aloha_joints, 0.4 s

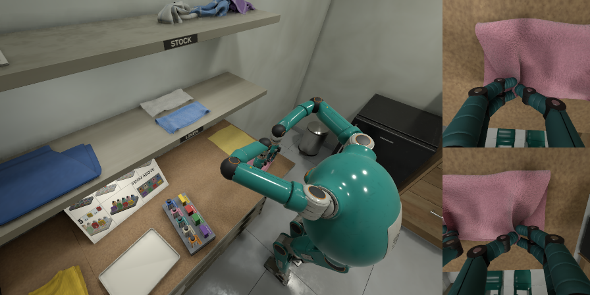R joints 117 50 -88 114 -86 77 -5, 425 -49 41, 0 0 -100, 6 -100 0, 0, tips 0 -6 143, 12 7 145, -12 6 145. L joints 112 54 -87 118 -90 77 2, 417 78 22, 0 0 -100, 6 -100 0, 0, tips 0 6 143, 12 -7 145, -12 -6 145. Torso joints 394. Base. Camera 48 768 949, 50 -51 -70, -68 -73 5
[1.959, 0.942, -1.522, 2.057, -1.572, 1.340, 0.028, 0.00, 0.000, 0.006, 0.143, 0.012, -0.007, 0.145, -0.012, -0.006, 0.145, 2.038, 0.871, -1.536, 1.983, -1.502, 1.337, -0.090, 0.00, 0.000, -0.006, 0.143, 0.012, 0.007, 0.145, -0.012, 0.006, 0.145, 0.394, 0.000, 0.000, 0.000]

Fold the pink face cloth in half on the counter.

[1.951, 0.948, -1.526, 2.059, -1.581, 1.337, 0.024, 0.00, 0.000, 0.010, 0.144, 0.012, -0.010, 0.145, -0.012, -0.010, 0.145, 2.040, 0.865, -1.534, 1.980, -1.499, 1.340, -0.087, 0.00, 0.000, 0.009, 0.135, 0.012, -0.006, 0.139, -0.012, -0.005, 0.140, 0.394, 0.000, 0.000, 0.000]
